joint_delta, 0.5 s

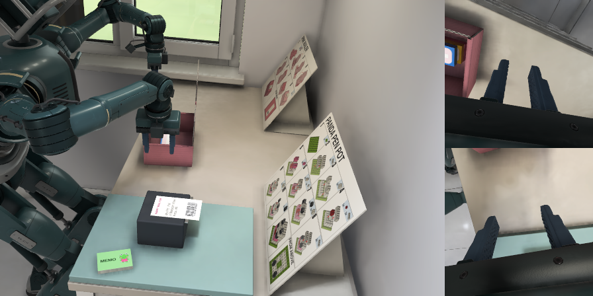R joints 121 58 -111 114 -66 78 -33, 411 -209 915, 2 22 -97, 100 -9 0, 57. L joints 118 56 -103 117 -72 92 -120, 389 226 928, 1 1 -100, 0 100 1, 28. Torso joints 257. Base. Camera 424 -1240 1534, 13 85 -51, 99 -11 8

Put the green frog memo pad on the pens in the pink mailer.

R562769487560406624643515 B500500500
